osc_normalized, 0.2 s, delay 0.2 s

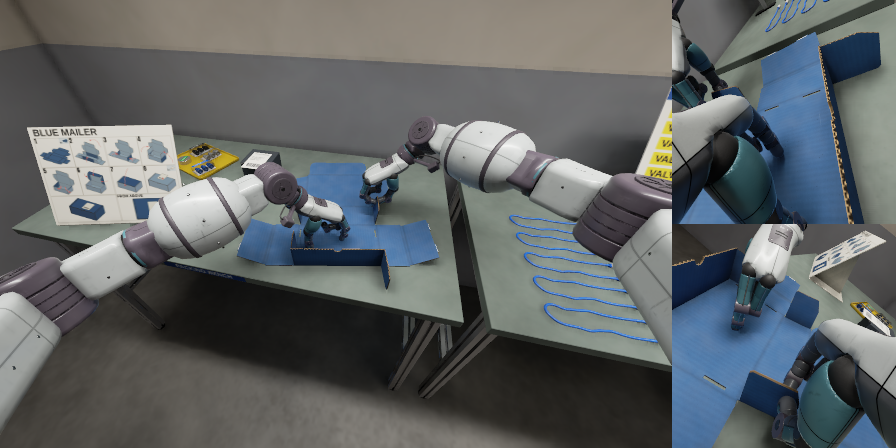R 840 -130 57, 0 4 -100, -1 100 4, 0, tips 24 47 133, 28 65 136, 9 55 79. L 709 25 22, 1 0 -100, -35 94 0, 53, tips 21 -6 153, 23 -104 154, 9 -54 91. Base. Camera 200 0 584, 72 0 -70, 0 -100 0

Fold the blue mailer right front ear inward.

[-0.104, 0.004, 0.026, -0.006, -0.050, -0.003, 0.99, 0.000, 0.000, 0.000, 0.000, 0.000, 0.000, 0.000, 0.000, 0.000, 0.000, 0.000, 0.000, 0.000, 0.000, 0.000, 0.14, 0.000, 0.000, 0.000, 0.000, 0.000, 0.000, 0.000, 0.000, 0.000, 0.000, 0.000, 0.000]
